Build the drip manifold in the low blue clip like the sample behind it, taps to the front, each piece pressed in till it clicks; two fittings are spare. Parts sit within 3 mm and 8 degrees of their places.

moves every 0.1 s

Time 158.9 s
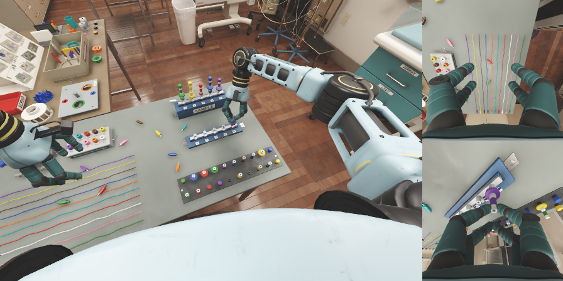C560 R522628350487590458593495463004t518492629i519512630m481505630r481495630e574565312 L414589285500600500535500406061t518538631i519461631m481462631r481538631e373547222 E490560

hold
hold
R502500499
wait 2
R502499499t500513494i500479490m500480488r500520488
R502498499t500501500i500501500m500501500r500501500
R502496499t500498500i500502500m500502500r500498500
R502493499t500496500i500504500m500504500r500496500
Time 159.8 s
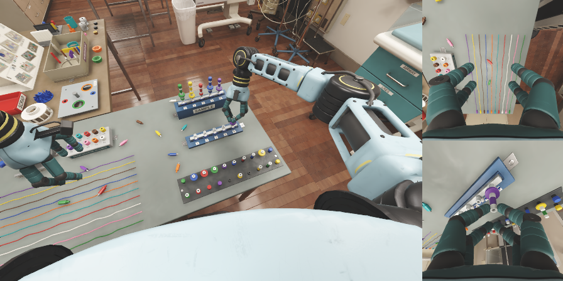C560 R522628350487590458593495463009t518489630i519515630m481508630r481493630e574565312 L414589285500600500535500406061t518538631i519461631m481462631r481538631e373547221 E490560

R502486497500501500500t500491500i500508500m500512500r500487500
R504481493500504501500t500489500i500508500m500512500
R510481481500508501500t500492501i500504500r500490500
R517486466500512501500t500497501m500505500
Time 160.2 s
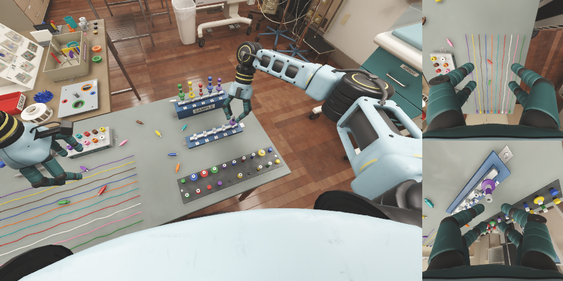C560 R524623347485590459591496458027t518479630i519522630m481519630r481481631e579564311 L414589284500600500535500406061t518538631i519461631m481462631r481538631e373547221 E490560

R524494452500515502500t500500501r500497500
R528502443501517502500i500499501
R530510439500517502500
R529516440500517502500
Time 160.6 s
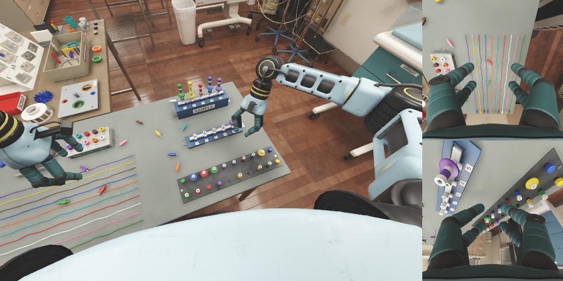C560 R532623330476590464581498442026t518479631i519521631m481520631r481479631e599563301 L414589285500600500535500406061t518538631i519461631m481462631r481538631e372547221 E490560

R527523444500516501500
R523529451500514501500
R518532462500512501500
R512532474500510501500
